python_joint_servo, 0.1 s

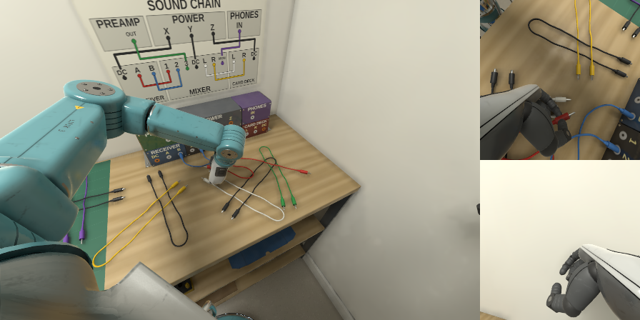R joints 22 10 13 139 16 -80 51, 524 -276 241, 67 47 -58, 71 -63 31, 11, tips 18 29 106, 18 65 107, 6 44 74. L joints 96 46 -110 108 65 -87 -75, 486 328 46, 56 63 -54, 54 21 81, 0, tips 19 -35 106, 19 -56 107, 7 -45 63. Torso joints 275. Base. Head 28 45. Camera 152 38 513, 62 33 -71, 47 -88 0
right.servo_j([0.386, 0.171, 0.228, 2.434, 0.283, -1.398, 0.890])
right.gripper.move(0.011)
right.move_thumb(0.018, 0.029, 0.106)
right.move_index(0.018, 0.065, 0.107)
right.move_middle(0.006, 0.044, 0.074)
left.servo_j([1.676, 0.800, -1.920, 1.884, 1.135, -1.519, -1.312])
left.gripper.move(0.000)
left.move_thumb(0.019, -0.035, 0.106)
left.move_index(0.019, -0.056, 0.107)
left.move_middle(0.007, -0.045, 0.063)
torso.move(0.275)
base.move(0.000, 0.000, 0.000)
head.move(0.490, 0.785)

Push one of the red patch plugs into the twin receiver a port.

right.move_index(0.017, 0.065, 0.107)
right.move_middle(0.006, 0.043, 0.075)
left.servo_j([1.696, 0.837, -1.964, 1.886, 1.164, -1.550, -1.532])
left.move_thumb(0.020, -0.048, 0.099)
left.move_index(0.021, -0.044, 0.100)
head.move(0.488, 0.786)
